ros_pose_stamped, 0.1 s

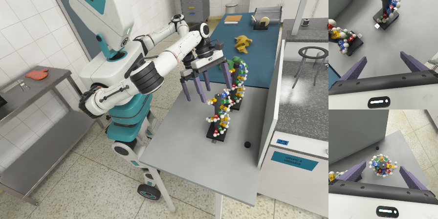R 520 -26 267, 28 -27 -92, -71 -71 -1, 128. L 405 145 110, 23 -23 -95, -71 -71 0, 128. Base. Camera 575 -639 780, -34 65 -68, 94 29 -20
right_pose: {position: {x: 0.5202, y: -0.0259, z: 0.2666}, orientation: {x: 0.905, y: -0.374, z: 0.186, w: 0.073}}
right_gripper: {position: 0.1276}
left_pose: {position: {x: 0.4051, y: 0.1452, z: 0.1097}, orientation: {x: 0.912, y: -0.376, z: 0.152, w: 0.065}}
left_gripper: {position: 0.1276}
base: {forward: 0.0000, left: 0.0000, turn_left: 0.000}

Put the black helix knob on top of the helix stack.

right_pose: {position: {x: 0.4938, y: -0.0334, z: 0.2966}, orientation: {x: 0.915, y: -0.350, z: 0.188, w: 0.069}}
right_gripper: {position: 0.0876}
left_pose: {position: {x: 0.4048, y: 0.1451, z: 0.1099}, orientation: {x: 0.912, y: -0.376, z: 0.152, w: 0.065}}
base: {forward: -0.0002, left: 0.0000, turn_left: 0.000}
